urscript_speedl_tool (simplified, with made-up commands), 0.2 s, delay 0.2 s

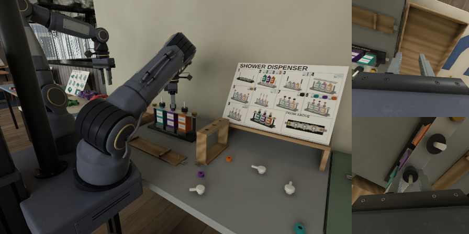R -20 287 969, 0 100 0, 1 0 -100, 33. L -363 164 987, 1 100 0, -88 0 48, 38. Base. Camera 444, -1 35 94, 100 2 0

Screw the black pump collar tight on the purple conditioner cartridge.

right: speedl(in_tool([0.001, -0.002, 0.000, 0.00, -0.01, 2.00]), a=5)
right: rq_move(204)
left: speedl(in_tool([0.000, 0.000, 0.000, 0.00, 0.00, 0.00]), a=5)
left: rq_move(167)
set_base([0.000, 0.000, 0.00])
